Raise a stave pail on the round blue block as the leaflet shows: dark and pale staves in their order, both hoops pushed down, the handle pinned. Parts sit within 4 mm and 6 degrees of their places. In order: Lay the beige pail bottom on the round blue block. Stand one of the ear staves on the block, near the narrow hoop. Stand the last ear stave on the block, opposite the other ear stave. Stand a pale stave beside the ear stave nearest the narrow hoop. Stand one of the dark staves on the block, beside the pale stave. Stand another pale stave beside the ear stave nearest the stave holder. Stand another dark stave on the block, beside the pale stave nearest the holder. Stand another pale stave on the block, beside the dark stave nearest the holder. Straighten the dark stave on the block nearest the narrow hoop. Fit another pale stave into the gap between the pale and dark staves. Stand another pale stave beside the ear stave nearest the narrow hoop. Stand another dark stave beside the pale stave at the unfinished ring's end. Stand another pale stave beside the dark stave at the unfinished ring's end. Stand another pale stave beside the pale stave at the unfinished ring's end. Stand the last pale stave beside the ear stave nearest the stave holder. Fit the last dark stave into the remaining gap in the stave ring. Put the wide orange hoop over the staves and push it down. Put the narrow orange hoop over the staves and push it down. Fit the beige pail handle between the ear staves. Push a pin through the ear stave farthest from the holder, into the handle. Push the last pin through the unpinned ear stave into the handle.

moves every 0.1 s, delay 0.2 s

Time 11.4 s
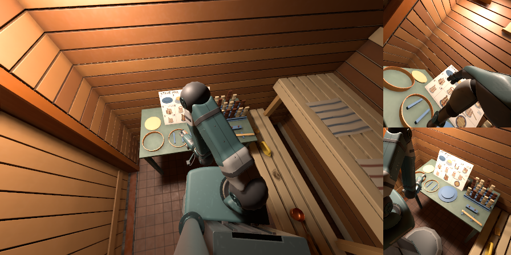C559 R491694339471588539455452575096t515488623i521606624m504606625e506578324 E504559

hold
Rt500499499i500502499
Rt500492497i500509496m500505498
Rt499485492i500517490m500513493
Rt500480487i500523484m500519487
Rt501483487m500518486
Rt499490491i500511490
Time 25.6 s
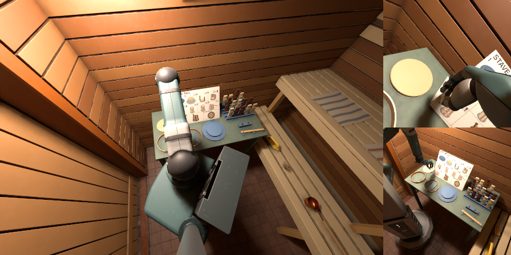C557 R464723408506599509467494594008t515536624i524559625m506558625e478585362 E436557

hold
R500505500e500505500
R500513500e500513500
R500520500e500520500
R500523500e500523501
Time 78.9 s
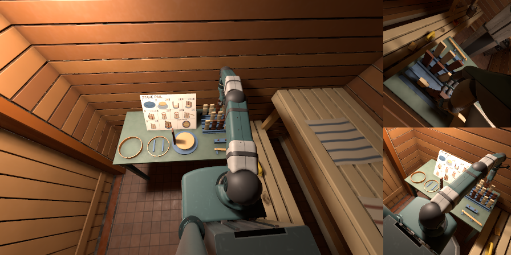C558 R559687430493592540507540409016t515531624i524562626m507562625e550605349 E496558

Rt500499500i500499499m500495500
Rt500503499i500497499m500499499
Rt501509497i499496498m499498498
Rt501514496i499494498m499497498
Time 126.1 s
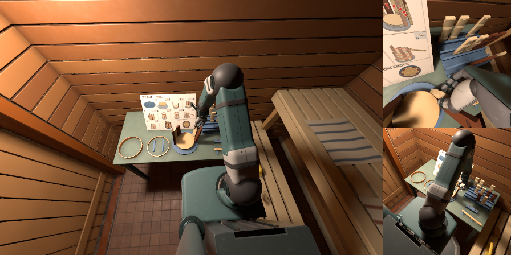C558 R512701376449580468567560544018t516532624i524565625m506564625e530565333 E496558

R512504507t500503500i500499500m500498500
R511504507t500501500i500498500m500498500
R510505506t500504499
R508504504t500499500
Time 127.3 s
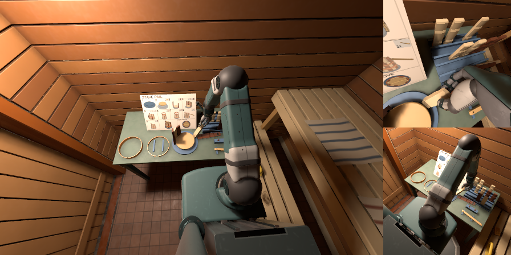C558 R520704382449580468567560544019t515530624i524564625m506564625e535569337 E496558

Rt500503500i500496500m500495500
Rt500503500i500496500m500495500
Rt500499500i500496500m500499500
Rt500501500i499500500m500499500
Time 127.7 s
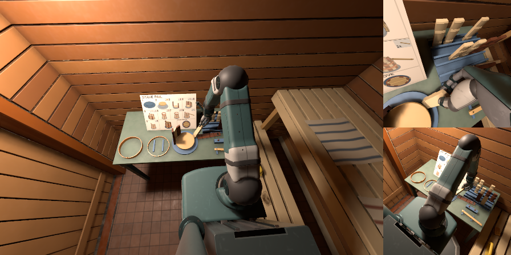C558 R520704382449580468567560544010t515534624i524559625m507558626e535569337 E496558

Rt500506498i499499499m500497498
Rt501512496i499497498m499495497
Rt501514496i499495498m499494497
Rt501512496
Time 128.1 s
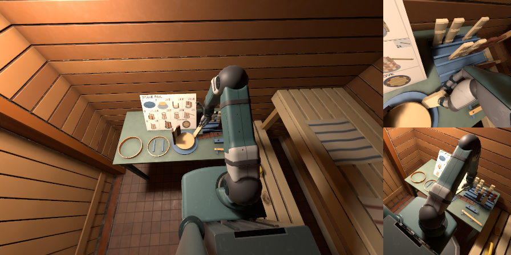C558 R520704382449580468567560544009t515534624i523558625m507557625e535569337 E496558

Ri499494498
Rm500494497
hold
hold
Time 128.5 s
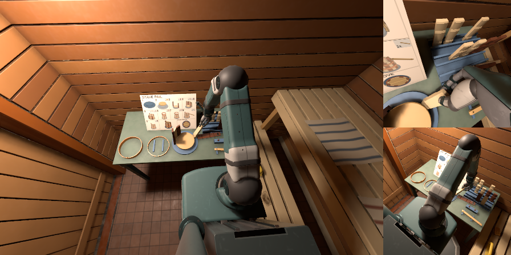C558 R520704382449580468567560544007t516536624i523558625m506557625e535569337 E496558

R502497501500501500500
R504495502
R506494503500502500500
R508494503500502500500
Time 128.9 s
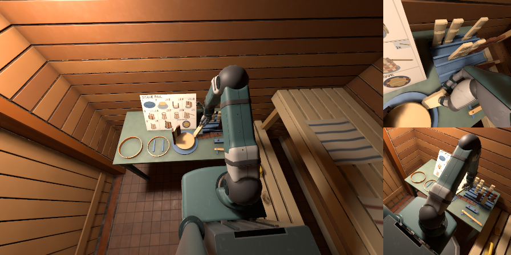C558 R521703382449580468567560543007t516535624i523558625m506557625e536569337 E496558

R509495504500502500500
R509497504500502500500
R506498503
hold
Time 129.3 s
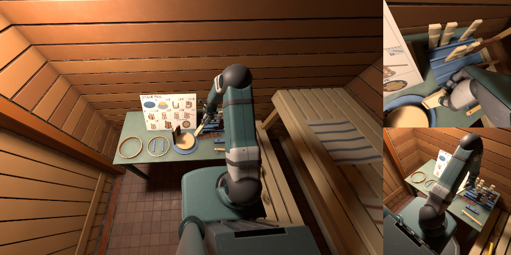C558 R524701384448580470569560541007t516535624i523558625m506557625e538568336 E496558

hold
hold
R499501497501498500500
R497502494503495500500
R493503493502495500500
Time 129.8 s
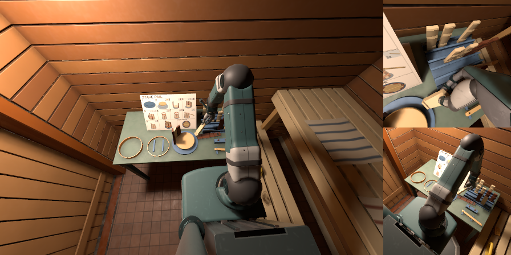C558 R525701384448580470569560541007t516535624i523558625m506557625e539568336 E496558

R490505495501497500500
R492507497500498500500t500511497
R495506498t500508498i500496499m500496499
R498503499500499500500t500503499i500499499m500498499
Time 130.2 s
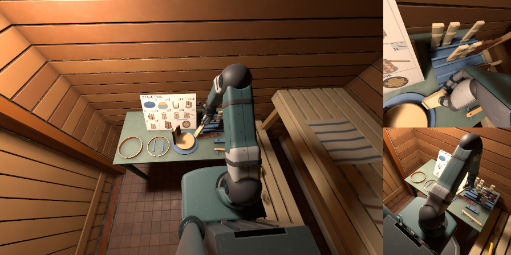C558 R523702382450581469566559547007t516535624i523558625m506557625e537567336 E496558

Rt500499500i500501500m500501500
Rt500497500i500504500m500503500
hold
hold
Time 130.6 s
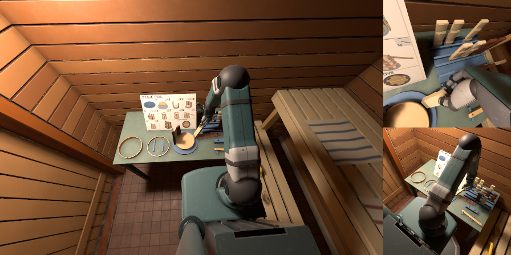C558 R521704381450581468565559548009t515534624i524558625m507558625e536569336 E496558

hold
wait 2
R497499498
R493497495
R490496493
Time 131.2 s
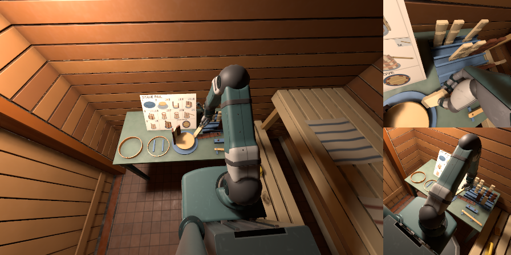C558 R521704381450581468565559548014t515532624i524562625m507560625e536568336 E496558

R489495492
R487495491
R486495490m500502500
R486496490t500499500i500501500m500503500
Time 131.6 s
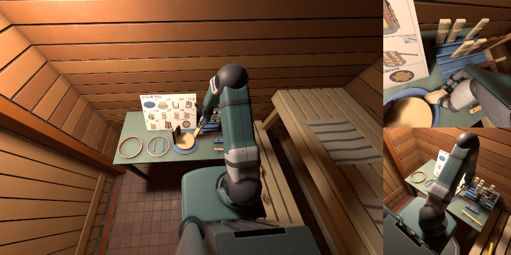C558 R518702378450581468565559548014t515532624i524562625m507560625e534566335 E496558

R486497491500500500500
R487499493
R488500493t500499500
R490500494
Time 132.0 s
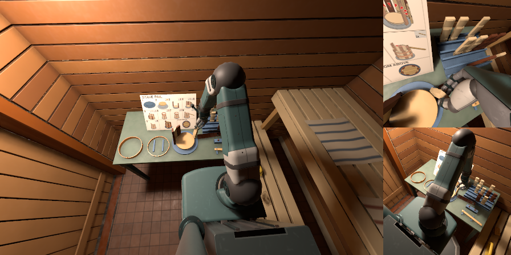C558 R511701374450581468565559548016t515532624i524562625m507563625e530564332 E496558

R492500496t500494500i500506500m500505500
R495500498t500493500m500506499
R498500499
Rt500498500m500502500
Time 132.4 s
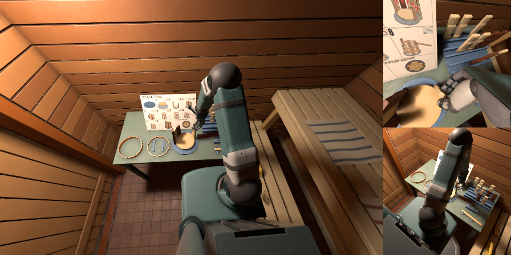C558 R507701371450581468565559548022t515528624i524565625m507565625e527563331 E496558

hold
hold
R500493500
R500484501t500494500i500507500m500507500
R500473502501499500500t500491500i500509500m500509500
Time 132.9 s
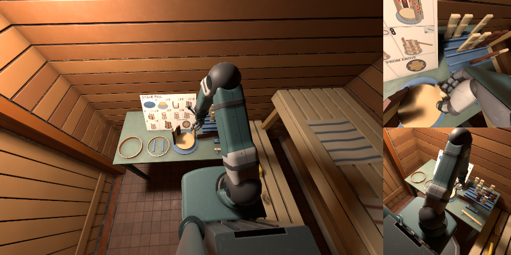C558 R506701371450581468565559548029t515524624i524569625m507569625e527563331 E496558

R503467503502497500500
R515477501507488501500
R528492499514479500500
R535499498517475498500
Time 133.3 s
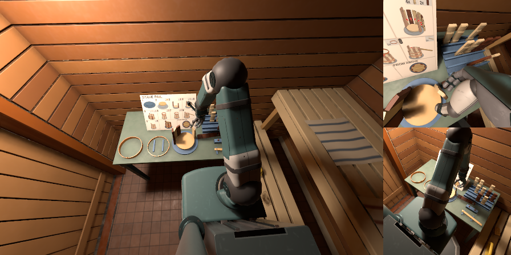C558 R507690372450581469564559550044t515518624i524577625m507577625e529556325 E496558

R536499497518474495500
R536499496519475492500
R536499496519476489500
R536501496518476487500
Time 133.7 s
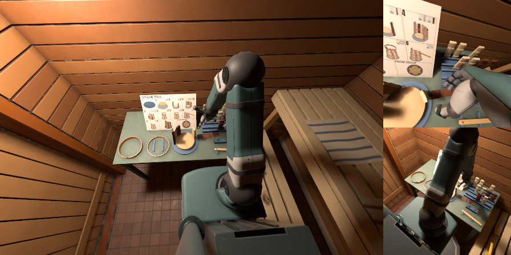C558 R521688372464589474542541581047t515516624i524578625m507578625e536551322 E496558

R534505496517478484500
R528518496514483486500
R520530497509488489500
R511529499505493493500
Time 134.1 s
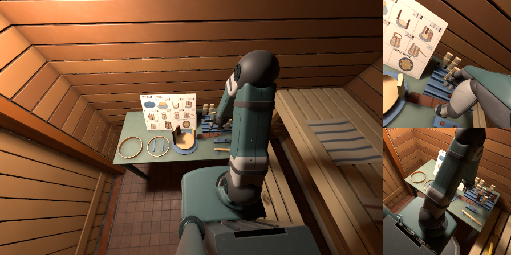C558 R537689371489599492513510599047t515516624i524578625m507578625e543550321 E496558

R505521500
R502512499
hold
hold
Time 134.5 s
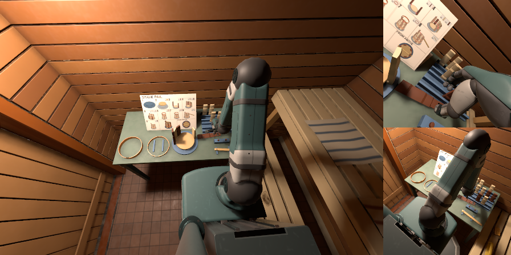C558 R543701370500600500502500600047t515516624i524578625m507578625e546561332 E496558

hold
R494506500501499500500t500498500i500503500m500503500
R487514501502497500500
R477525502504495501500
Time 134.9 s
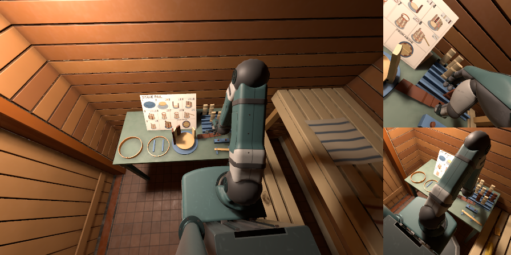C558 R543702371500600500502500600047t515516624i524578625m507578625e546561332 E496558

R468533503506493501500
R464533503507492502500
R465528502507493502500
R472520501505494502500
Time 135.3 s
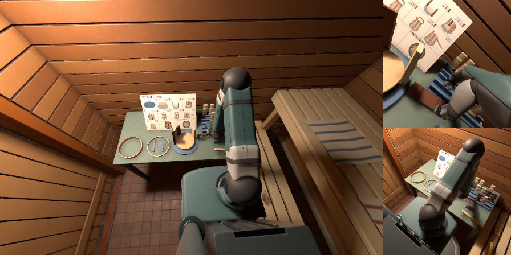C558 R532713372499600507493493600052t515514624i524580625m507581625e540573339 E496558

R480513501503496502500
R489506501502498501500
hold
hold
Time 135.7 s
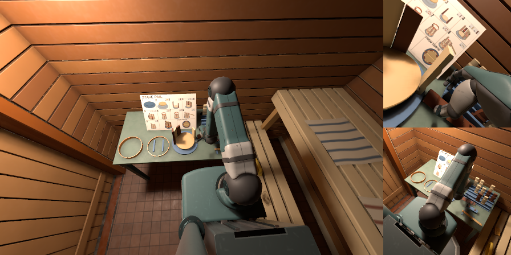C558 R521721373495599513486486598052t515514624i524581625m507581625e531585344 E496558

hold
R499506499
R499512499500499500500
R498516500500499499500
R498518500500499499500
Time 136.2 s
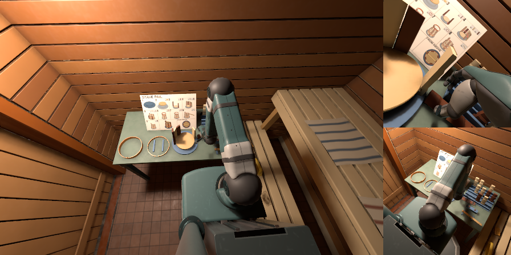C558 R521722372495599513486486598052t515514624i524581625m507581625e530586344 E496558

R498516500
R499512499500499500500
R499506499
hold
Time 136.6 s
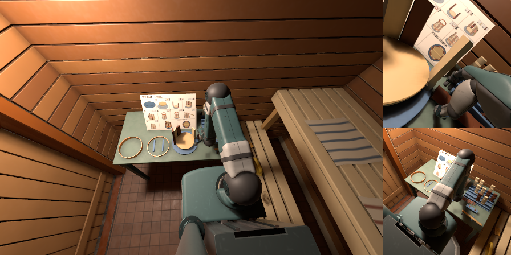C558 R520730372496599513484486598052t515514624i524581625m507581625e529594346 E496558

hold
Rt500506500i500495500m500495500
hold
Rm500495500
Rt500504500i500496500m500495500
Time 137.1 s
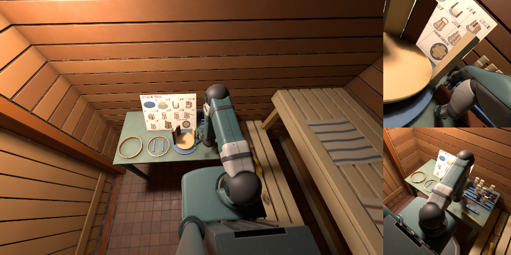C558 R520731372496599513483486598050t515515624i524580625m507580625e529595346 E496558

Rt500503500i500496500m500495500
Rt500503500i500496500m500495500
Rt500503500i500496500m500495500
Rt500499500i500496500m499500500
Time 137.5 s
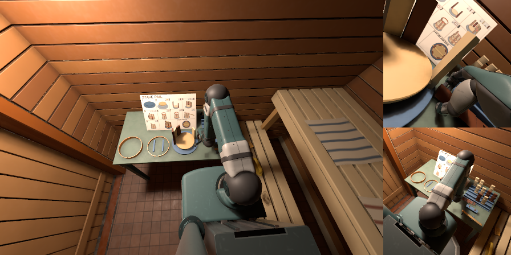C558 R520731372496599513483486598038t515521624i524574625m507573625e529595346 E496558

Ri500496500
Rt500503499i499500500m500498499
Rt501510499i500499500m500495499
Rt501515497i499497499m500493498
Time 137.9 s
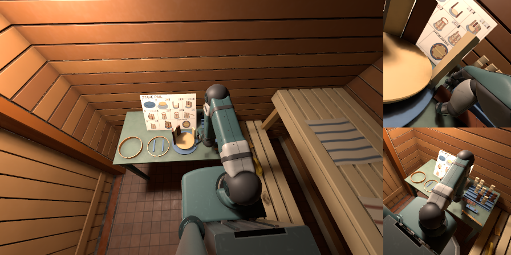C558 R520731372496599513483486598036t515520624i524570625m506572625e529595346 E496558

Ri500495499
Ri499493499m500492498
hold
hold
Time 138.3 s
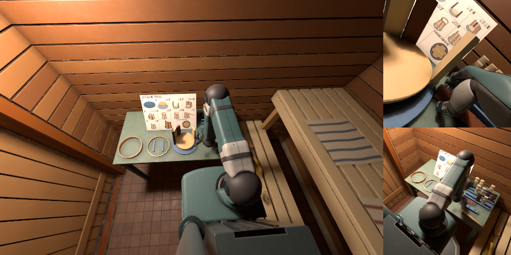C558 R520731372496599513483486598032t515523624i524571625m507570625e529595346 E496558

R502497499500501500500
R504494499499501500500
R506495498496501499500
R507498498494501498500
R510500498493501498500
